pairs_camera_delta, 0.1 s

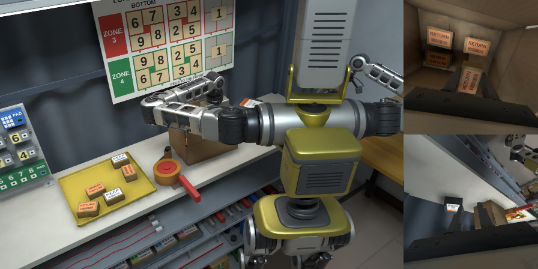R 475 -148 1337, -54 58 62, -13 67 -73, 30. L 56 -39 1378, 3 81 59, 89 -29 36, 43. Base. Camera 890, -3 -81 -59

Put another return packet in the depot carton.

L: position x=+4 y=+37 z=+19 rotation rx=+0.1 ry=+0.0 rz=-0.1 grip=-2 | base forward=+0 left=+0 turn_left=+0.0
